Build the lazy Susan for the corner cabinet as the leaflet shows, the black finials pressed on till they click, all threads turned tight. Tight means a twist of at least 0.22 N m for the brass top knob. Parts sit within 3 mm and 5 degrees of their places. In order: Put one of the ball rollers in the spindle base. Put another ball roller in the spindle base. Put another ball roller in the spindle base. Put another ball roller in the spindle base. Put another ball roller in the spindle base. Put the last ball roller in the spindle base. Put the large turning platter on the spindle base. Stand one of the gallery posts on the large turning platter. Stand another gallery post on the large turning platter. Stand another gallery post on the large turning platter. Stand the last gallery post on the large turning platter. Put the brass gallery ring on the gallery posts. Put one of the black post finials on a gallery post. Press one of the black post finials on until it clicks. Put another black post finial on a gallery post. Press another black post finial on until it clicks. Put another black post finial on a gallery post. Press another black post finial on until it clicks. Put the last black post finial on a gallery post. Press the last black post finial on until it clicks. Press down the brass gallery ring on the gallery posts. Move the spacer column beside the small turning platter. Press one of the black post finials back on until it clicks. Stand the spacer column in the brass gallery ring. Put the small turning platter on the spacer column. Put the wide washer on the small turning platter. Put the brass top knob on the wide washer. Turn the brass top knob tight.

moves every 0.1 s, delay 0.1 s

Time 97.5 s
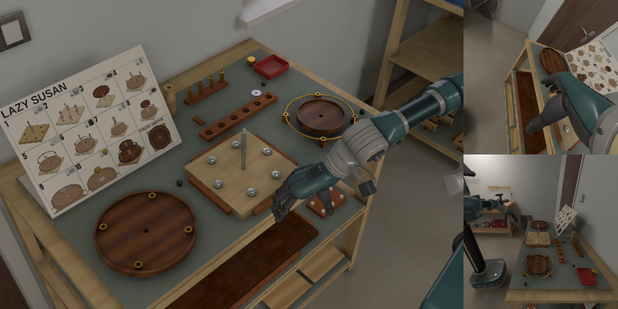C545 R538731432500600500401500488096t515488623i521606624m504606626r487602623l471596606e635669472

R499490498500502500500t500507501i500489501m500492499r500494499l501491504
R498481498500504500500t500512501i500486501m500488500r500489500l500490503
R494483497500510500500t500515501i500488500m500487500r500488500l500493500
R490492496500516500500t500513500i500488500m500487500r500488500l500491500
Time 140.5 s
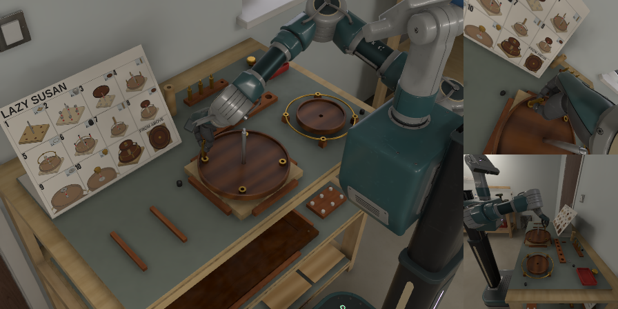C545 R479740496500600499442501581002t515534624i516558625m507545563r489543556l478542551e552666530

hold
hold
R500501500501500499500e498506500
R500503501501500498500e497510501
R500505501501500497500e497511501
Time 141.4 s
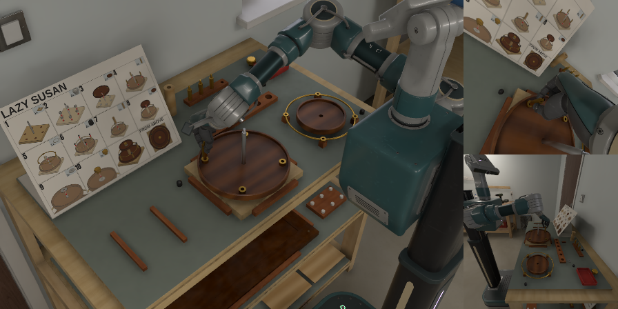C545 R479743497504600501442502581002t515534624i516558625m507545563r489543556l478542551e551671531

R501501499t503512496i501490497
hold
hold
hold
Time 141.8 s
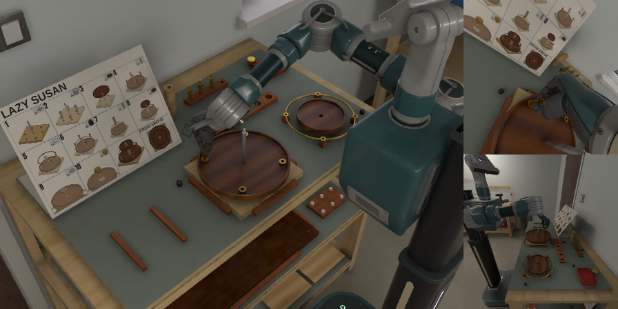C545 R479743497504600501442502581002t517535624i516559625m507545563r489543556l478542551e551673531

R500502499t500510497i502488496
R500505499e499509501
R501505499e499512502
R501502499
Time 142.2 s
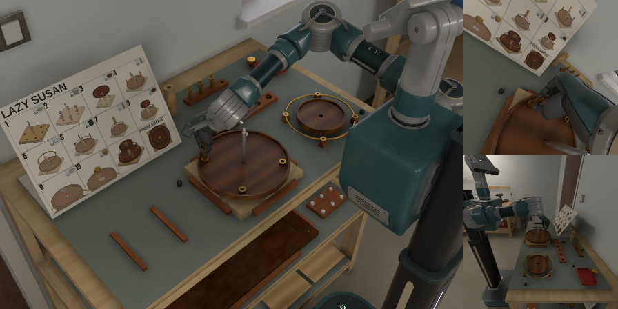C545 R479744497504600501442501581002t517535624i516559625m507545563r489543556l478542551e551674531

hold
hold
hold
Rt500505498i501494498
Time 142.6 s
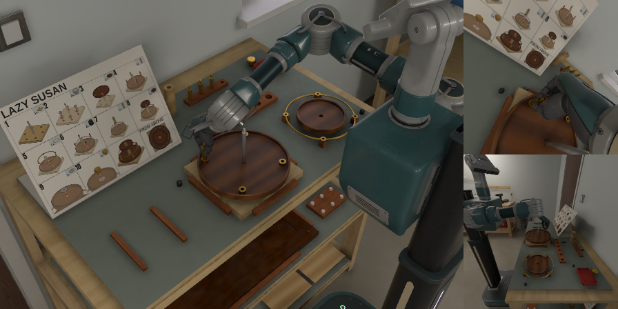C545 R479745497504600501442502581002t517535624i516558625m507545563r489543556l478542551e551676532

Rt500499500i500499500
Ri500501500
Rt500499500i500502500
Rt500499500i500503500
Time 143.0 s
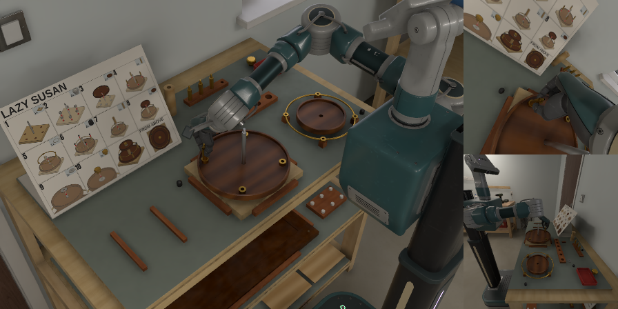C545 R479745497504600501442502581004t517533624i516559626m507545563r489543556l478542551e551676532

Rt500498500i499503500
Rt499494500i499506500m500499504r500500503l501498502
Rr500499504l500499503
Rt499496501m500499508r500498507l501498506
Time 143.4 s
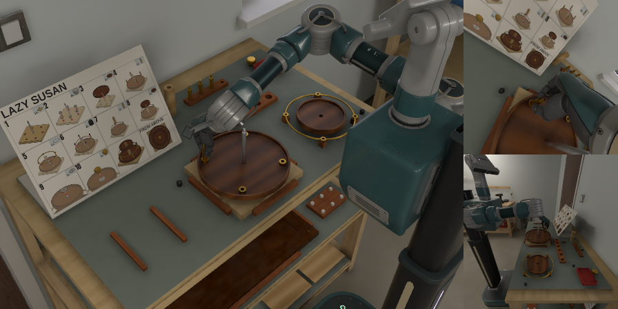C545 R479745497504600501442502581008t517530624i515563626m507545563r489543556l478541551e551676532

Rt499499501m500500505l500500504
R501493500m500500504r500500504
R502482502m500500502r500500502l500500502
R506479514m499500502r500500502
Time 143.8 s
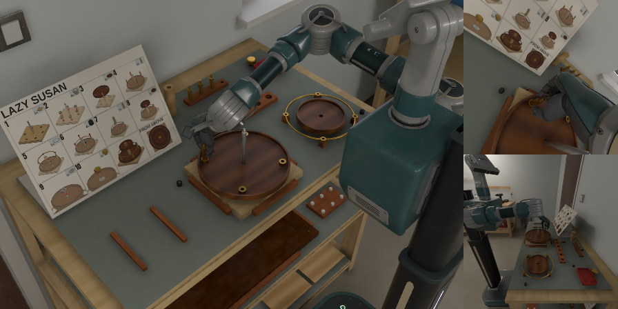C545 R479744497504600501442502581014t516527625i515567626m507544570r490541563l478540557e551676532

R514488532m499500502
R519498545500500501500m500500502r500500502l501500501
R521502550m500500502
R521503550
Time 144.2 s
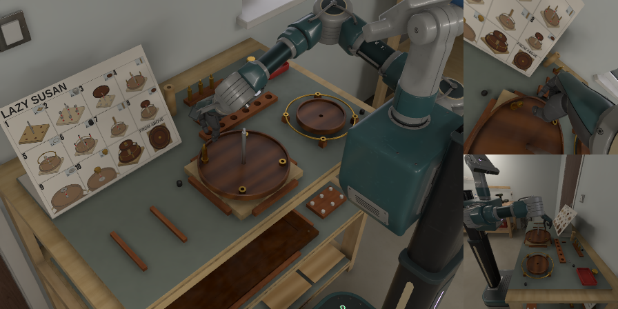C545 R483739506504600501442501581013t516527625i515567626m506544572r490541565l478540558e560672540

R519503550l500499501
R515503551500500501500
R511504552
R506504552
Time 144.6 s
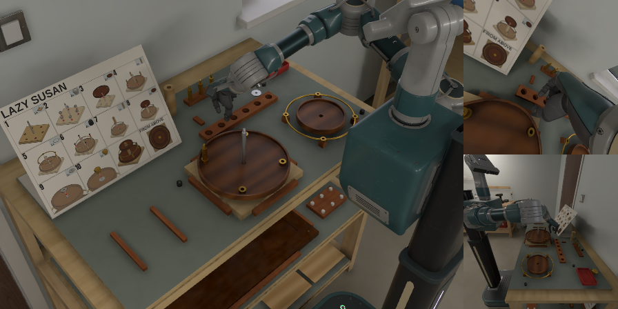C545 R491740531503600500441501581013t516527625i515567626m506543574r490541566l478539559e576673550

R501503553501501501500l501500500
R496503552
R492503552500500501500
R488503551
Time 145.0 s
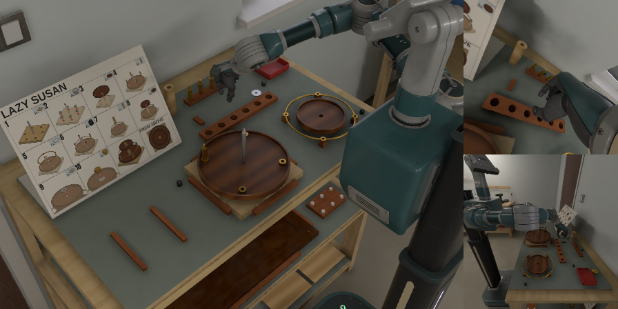C545 R492742554502600500442501581013t516527625i515567626m506543574r490541566l479539559e585676554

R485503551
R483503549501500501500
R482503547
R485504539
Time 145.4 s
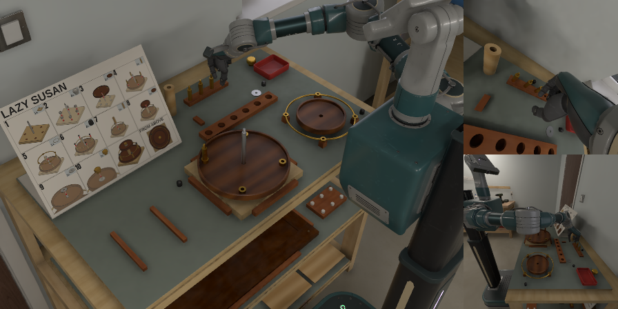C545 R485744576501600500442501581013t516527625i515567626m506543574r490541566l479539559e582680554

R490507526
R495507513
R497503503
R499500499500500501500
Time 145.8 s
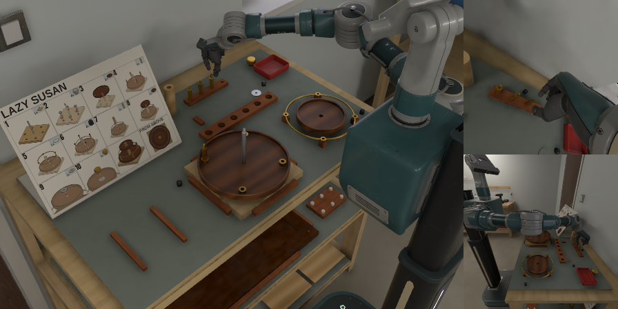C545 R480747589501600500441501581013t516527625i515567626m506543574r490541566l479539559e576685552

hold
hold
hold
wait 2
R499499497
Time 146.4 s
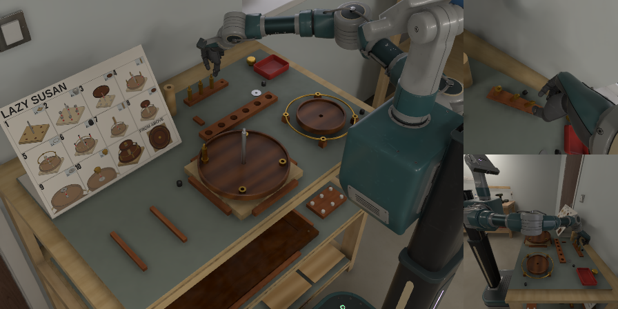C545 R480747589500600500441500581013t516527625i515567626m506543574r490541566l479539559e576685552

hold
hold
hold
R500508497
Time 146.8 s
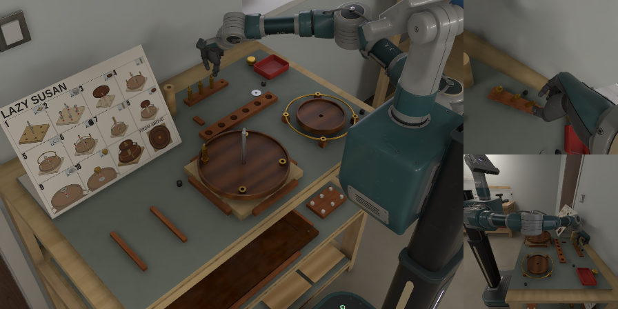C545 R480747588500600500441500581013t516527625i515567626m506543574r490541566l479539559e576685552

R499517496501500499500
R499522497
R499518498
R501510499
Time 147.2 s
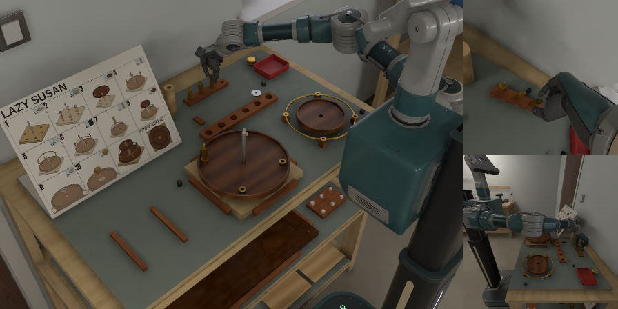C545 R479754588501600500441500581013t516527625i515567626m506543574r490541566l479539559e574688551

R501502498
hold
hold
R500499499
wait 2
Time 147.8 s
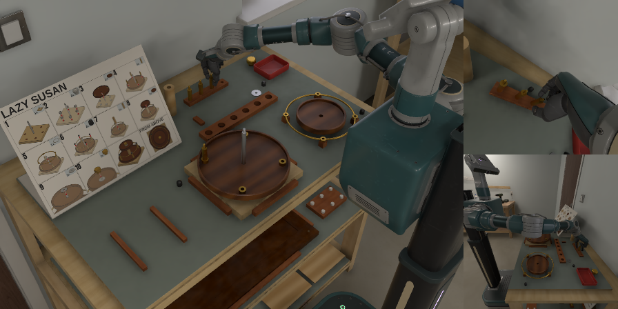C545 R480755588501600500441500581013t516527625i515567626m506543574r490541566l479539559e574689551

hold
Rt499506500i500494500
hold
Rt500506500i501494500
Rt500506500i501493500
Rt500506500i501494500
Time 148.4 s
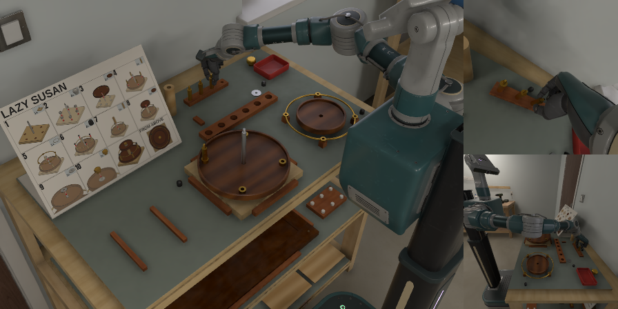C545 R479755588501600500441500581005t515532625i515561626m506544574r490541566l479539559e574689551

Rt500504499i500498499
Rt501506498i501494498r500500499
Rt501510496i502489496m500500497r500500497l500500498
Rt501513495i502485495l501500497
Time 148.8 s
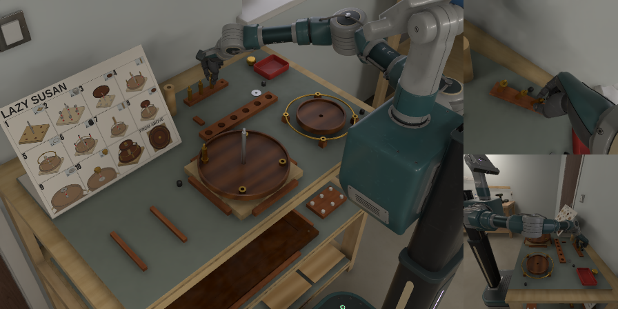C545 R479755588501600500441500581002t515535625i516560626m506544574r490541566l479539559e574689551

Rm500500497r500500497
R500492498t501514496m500500497r500500497l501501497
R501480497m500500497
R505474487m500500497r500500497l500500498
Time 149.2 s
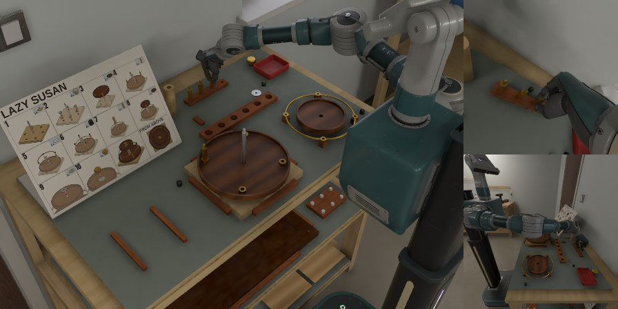C545 R479755588501600500441500581001t515535624i516558626m506544571r490541563l479539557e574689551

R511477470m500500497r500501497l500500498
R516484455500500500500
R518489449m500500497r500501497l500501498
R519493448
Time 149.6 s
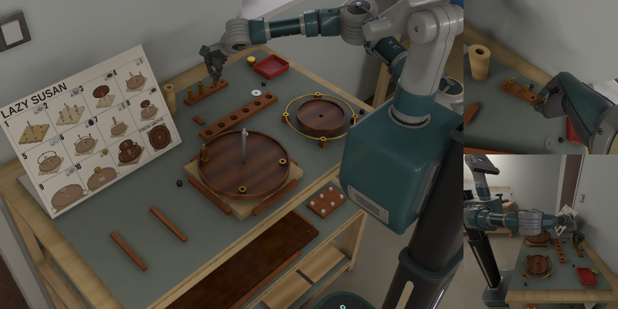C545 R484746577501600501442500581001t515535625i516558626m506544567r490541559l479540554e581682554

R519494448m500500497r500501498l500501498
R519494448499500500500e509488501
R519493448
R519494447m500501499r500501499l500501499
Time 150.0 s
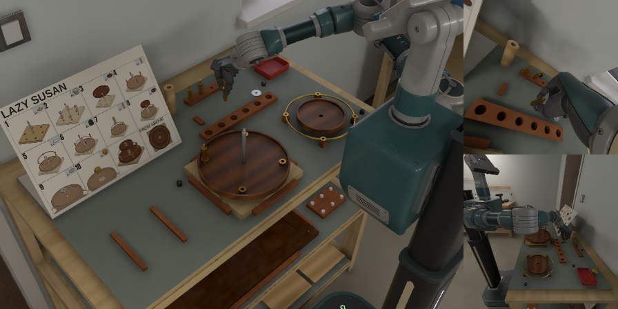C545 R492743556500600501442499581001t515535625i516558626m506544564r490542557l478541551e587677555

R519494447
R518494448
R518494450
R515497457
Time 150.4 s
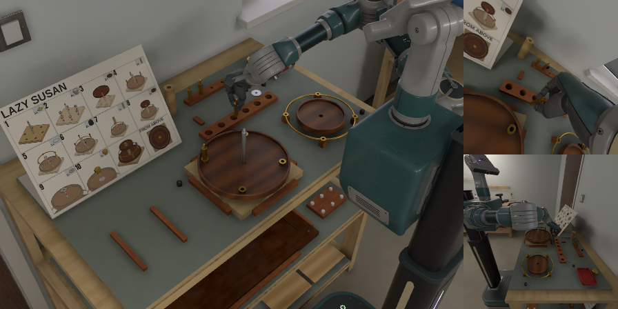C545 R501740535499600501442499581001t515535625i516558626m506545563r490543556l478542551e587673555

R511501469
R506503481
hold
hold
